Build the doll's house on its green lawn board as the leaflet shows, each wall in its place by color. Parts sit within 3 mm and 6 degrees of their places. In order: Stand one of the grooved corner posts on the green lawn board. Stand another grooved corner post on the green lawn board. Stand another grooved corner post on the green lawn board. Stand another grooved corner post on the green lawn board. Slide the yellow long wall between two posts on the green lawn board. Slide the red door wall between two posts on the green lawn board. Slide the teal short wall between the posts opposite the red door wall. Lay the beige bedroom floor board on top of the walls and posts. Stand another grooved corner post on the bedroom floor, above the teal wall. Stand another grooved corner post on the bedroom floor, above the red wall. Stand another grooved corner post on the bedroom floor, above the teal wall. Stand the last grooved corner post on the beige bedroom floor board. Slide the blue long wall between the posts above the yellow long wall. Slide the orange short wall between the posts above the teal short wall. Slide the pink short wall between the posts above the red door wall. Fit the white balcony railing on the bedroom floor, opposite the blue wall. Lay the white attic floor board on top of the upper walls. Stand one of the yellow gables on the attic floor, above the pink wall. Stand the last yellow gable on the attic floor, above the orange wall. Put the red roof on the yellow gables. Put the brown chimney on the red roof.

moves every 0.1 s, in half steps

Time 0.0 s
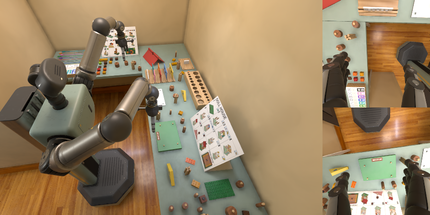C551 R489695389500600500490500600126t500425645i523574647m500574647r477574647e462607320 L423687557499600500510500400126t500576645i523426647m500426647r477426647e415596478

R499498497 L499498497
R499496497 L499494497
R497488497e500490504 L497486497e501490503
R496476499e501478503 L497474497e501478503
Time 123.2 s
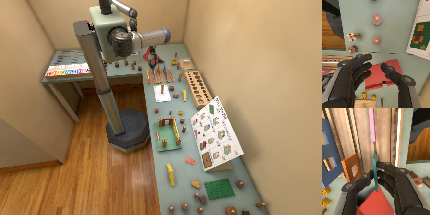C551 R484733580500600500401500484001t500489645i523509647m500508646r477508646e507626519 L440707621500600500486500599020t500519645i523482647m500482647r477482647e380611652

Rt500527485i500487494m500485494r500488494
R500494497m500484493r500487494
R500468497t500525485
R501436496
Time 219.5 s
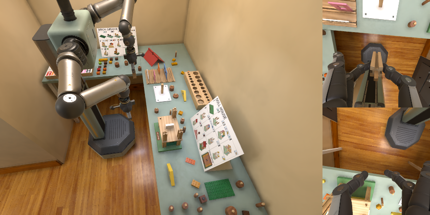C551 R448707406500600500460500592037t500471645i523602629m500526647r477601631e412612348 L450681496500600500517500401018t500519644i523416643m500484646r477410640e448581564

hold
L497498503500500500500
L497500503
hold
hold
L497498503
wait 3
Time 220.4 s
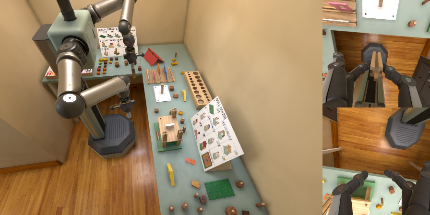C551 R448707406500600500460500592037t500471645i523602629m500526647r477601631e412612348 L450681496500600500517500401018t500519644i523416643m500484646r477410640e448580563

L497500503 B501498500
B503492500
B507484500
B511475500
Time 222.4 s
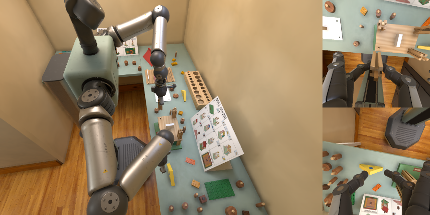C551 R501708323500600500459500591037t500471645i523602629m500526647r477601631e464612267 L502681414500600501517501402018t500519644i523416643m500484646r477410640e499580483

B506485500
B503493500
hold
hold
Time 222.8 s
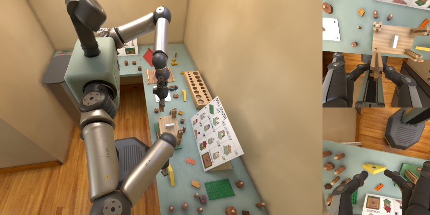C551 R502707321500600500459500591037t500471645i523603629m500526647r477601631e467612263 L503681411500600501517501402018t500519644i523416643m500484646r477410640e501580479

hold
hold
hold
L496520500
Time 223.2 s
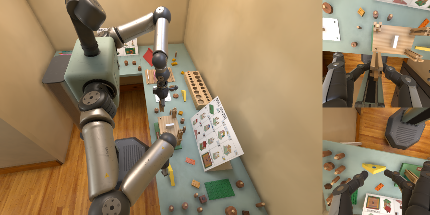C551 R502708321500600500459500591037t500471645i523602629m500526647r477601631e466612263 L504682411500600501517501402018t500519644i523416643m500484646r477410640e501581478

L494542504
L494544504501502498500
L494536504
L496524500
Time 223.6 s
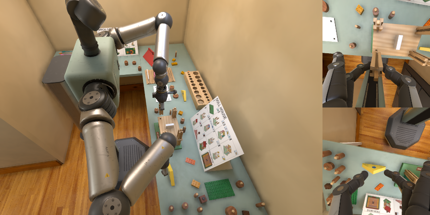C551 R502707321500600500459500591037t500471645i523602629m500526647r477601631e466612263 L503690412500600501517501401018t500519644i523416643m500484646r477410640e503586477

L496516500
L497506501
hold
hold
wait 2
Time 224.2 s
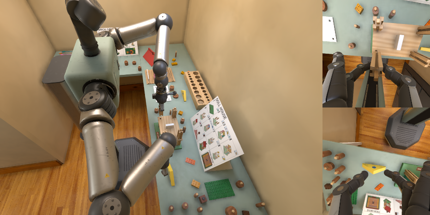C551 R502707321500600500459500591037t500471645i523602629m500526647r477601631e466612263 L503693411500600501517501401018t500519644i523416643m500484646r477410640e504588476

L497512503499500502500
L497524503498498504500
L498530505498498504500
L498528505498498504500
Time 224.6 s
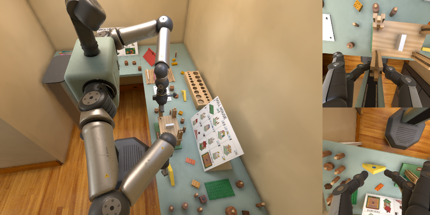C551 R502707321500600500459500591037t500471645i523602629m500526647r477601631e466612263 L503697412498600501517501402018t500519644i523416643m500484646r477410640e505591477

L497522503
L497516503
L497512503
L497508503
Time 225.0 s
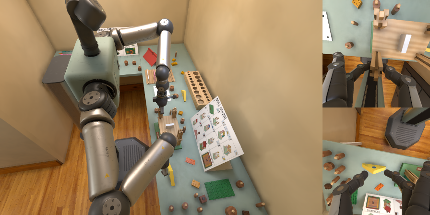C551 R502707321500600500459500591037t500471645i523602629m500526647r477601631e466612263 L502702412497600500518501402018t500519644i523416643m500484646r477410640e505595477

hold
hold
hold
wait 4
L497500501
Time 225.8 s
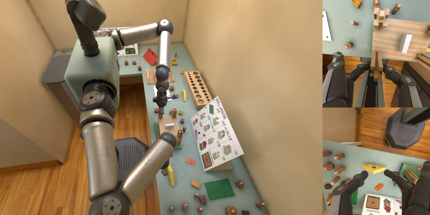C551 R502707321500600500459500591037t500471645i523602629m500526647r477601631e466612263 L502702412497600500518501402018t500519644i523416643m500484646r477410640e505595477

L499506502502502501500
L499510502
L497510501500500500500
L497508501
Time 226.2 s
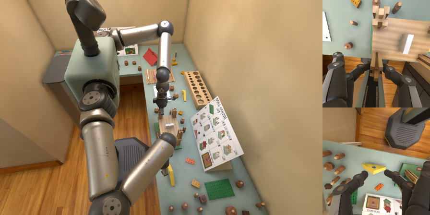C551 R502707321500600500459500591037t500471645i523603629m500526647r477601631e466612263 L502704412497600501517501402018t500519644i523416643m500484646r477410640e506596476

L497510501
L497510501
L497510501
L497510501
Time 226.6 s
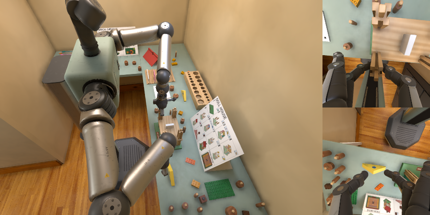C551 R502707321500600500459500591037t500471645i523602629m500526647r477601631e466612263 L502707412497600501517501402018t500519644i523416643m500483646r477410640e506598475

L497510501
L497498501
hold
hold
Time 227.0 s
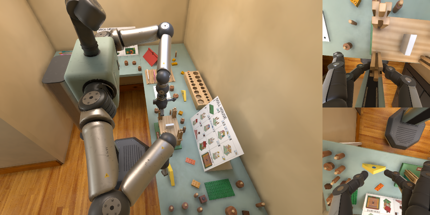C551 R502708321500600500459500591037t500471645i523603629m500526647r477601631e466612263 L502707412497600501517501402018t500519644i523416643m500483646r477410640e506598475

hold
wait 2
Lt500482493i500496498m500527488
Lt500494498i500499499m500510497
Lt500501500i500501500m500501500
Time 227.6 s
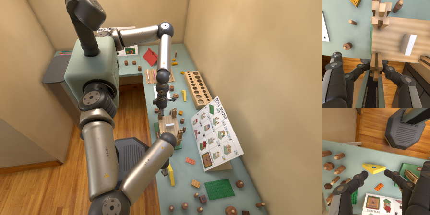C551 R502707321500600500459500591037t500471645i523603629m500526647r477601631e466612263 L502707412497600501517501402018t500519644i523415642m500483646r477410640e506598475

Lm500500499
Lt500501500i500500501m500500499
L498500504i500498499
Lt500503500i500496498m500497500r500498498
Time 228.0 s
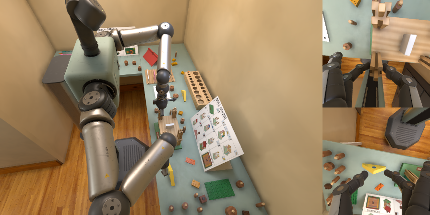C551 R502707321500600500459500591037t500471645i523602629m500526647r477601631e466612263 L502707412497600501517501402023t500521644i523416643m500481646r477410640e506598475

Lt500508500i500492495m500493500r500494496
Lt500509500i500488492m500492500r500495496
L497498501t500505500i500488491m500495500r500489491
L497494501
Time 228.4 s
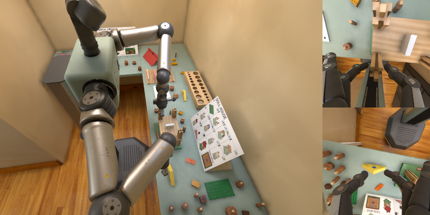C551 R502707321500600500459500591037t500471645i523602629m500526647r477601631e466612263 L502707412497600501517501402037t500528644i523404635m500474646r477408638e506598475

L497476501i500494495r500491493
L497456503i500496496r500495496
L497448503r500496497
L497452501499500497500i500498498r500495496
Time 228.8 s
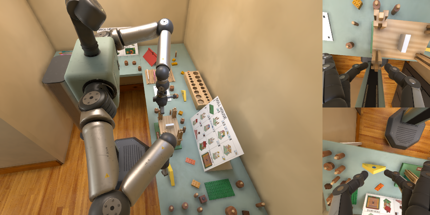C551 R502707321500600500459500591037t500471645i523602629m500526647r477601631e466612263 L502699412497600501517501402038t500528644i523401632m500473646r477401633e505593477

L497460501i500498498
L498468504500500496500
L497486503
L497502501499500497500
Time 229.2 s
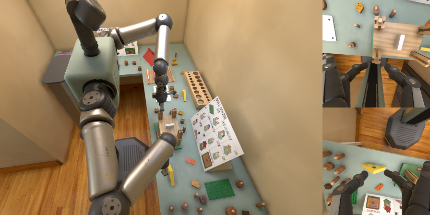C551 R502707321500600500459500591037t500471645i523603629m500526647r477601631e466612263 L502693412500600500517500402038t500528644i523402633m500473646r477398629e504589478

Li500497498
hold
Li500496496
hold
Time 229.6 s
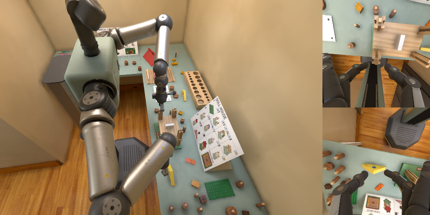C551 R502707321500600500459500591037t500471645i523602629m500526647r477601631e466612263 L502694412500600500517500402038t500528644i523400631m500473646r477397629e504589478

Lt500500501i500498498m500500501
Lt500507503i500503502m500493502r500504503
Lt500522505i500512509m500479504r500513509
Lt500537502i500521514m500463502r500521514
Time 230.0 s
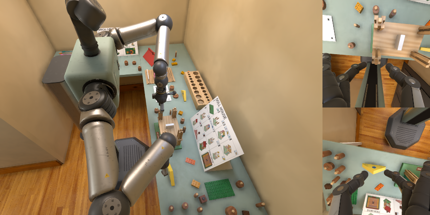C551 R502707321500600500459500591037t500471645i523602629m500526647r477601631e466612263 L502694412500600500517500402053t500535647i523402633m500465649r477403633e504589478

Lt500537499i500523514m500463499r500523514
Lt500530495i500517509m500477497r500517509
Lm500487496
Lm500494498
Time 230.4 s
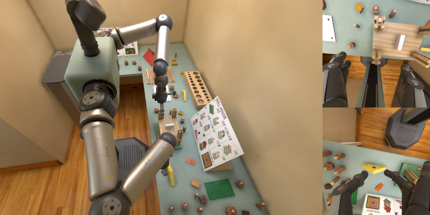C551 R502707321500600500459500591037t500471645i523602629m500526647r477601631e466612263 L502694412500600500517500402125t500572646i523424646m500430648r477425646e504589478

Lt500504499
L498494504t500500499i500503500m500501499r500502500
L499472513500498500500t500495500i500506500m500506500r500506500
L500452529500494500500t500491500i500508500m500509500r500508500
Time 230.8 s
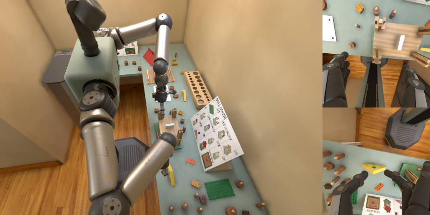C551 R502707321500600500459500591037t500471645i523602629m500526647r477601631e466612263 L502693413500600500518500402126t500575645i523428647m500428647r477427647e503588480

L501466566500486500500t500490500i500509500m500510500r500510500
L505492601500480500500t500490500i500510500m500510500r500510500
L506514621500474500500t500492500i500510500m500510500r500510500e459508609
L508526627500470500500t500493500i500511500m500510500r500510500e451514607
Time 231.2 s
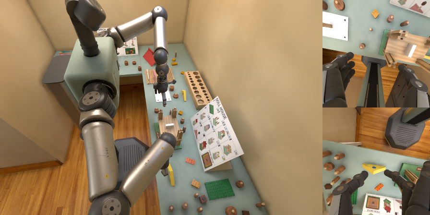C551 R502707321500600500459500591037t500471645i523603629m500526647r477601631e466612263 L504688432500600500532500405102t500562646i523441647m500442647r477441647e496586499

L507528624500468500500t500494500i500511500m500511500r500511500
L507528624500466500500t500494499i500511500m500511500r500511500
L505528623500466500500t500493499i500511500m500511500r500511500
L507528624500464500500t500492499i500511500m500511500r500511500
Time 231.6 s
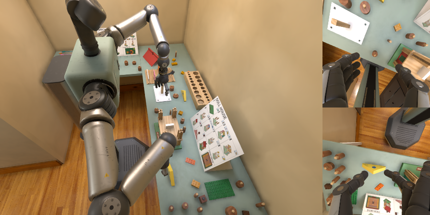C551 R502707321500600500459500591037t500471645i523602629m500526647r477601631e466612263 L506695459500600499554499416082t500555645i523455647m500455647r477455647e482592521

L508528627500462500500t500491500i500512500m500512500r500511500e423524573
L509528625501462498500t500490500i500512500m500512500r500512500e424520560
L508526622501462498500t500490500i500512500m500512500r500512500e426522552
L510528623502460501500t500490500i500512500m500512500r500512500
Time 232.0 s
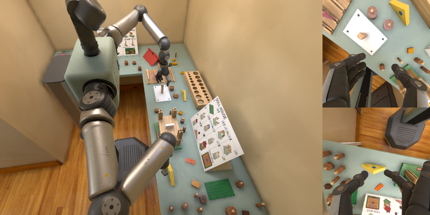C551 R502707321500600500459500591037t500471645i523602629m500526647r477601631e466612263 L508701487500600499576499435058t500545645i523469647m500469647r477468647e464597537

L510526623502462501500t500490500i500512500m500512500r500512500
L508528622501462498500t500489500i500506500m500506500r500506500
L511528621501462498500t500488500i500505500m500505500r500506500
L509528625501462498500t500488500i500504500r500504500
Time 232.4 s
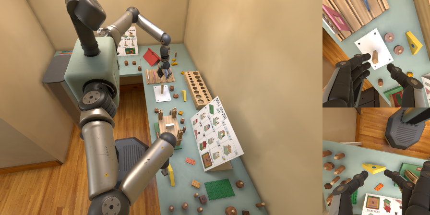C551 R502707321500600500459500591037t500471645i523603629m500526647r477601631e466612263 L510708514500600499592500460036t500533645i523479647m500480647r477479647e451603543

L508528622501462498500t500488500
L508528622502464501500t500497499i500503499m500503499r500503499
L510528623502464501500t500490497i500506498m500506498r500506498
L511528621501466498500t500497500i500501500m500501500r500501500
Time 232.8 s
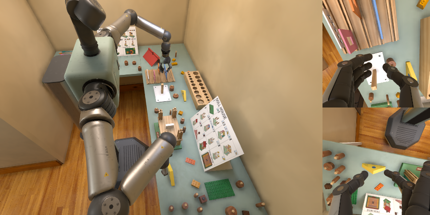C551 R502707321500600500459500591037t500471645i523602629m500526647r477601631e466612263 L512714541499600499599500487023t500524644i523483646m500483646r477483646e448607545

L510526614501470498500t500496501i500499501m500498501r500499501
L507522604503474499500t500497499i500501500m500501500r500501500e526524492
L508518589503480499500t500499500i500498500m500499500r500498500e529528489
L505516577501484498500m500499500e534522489
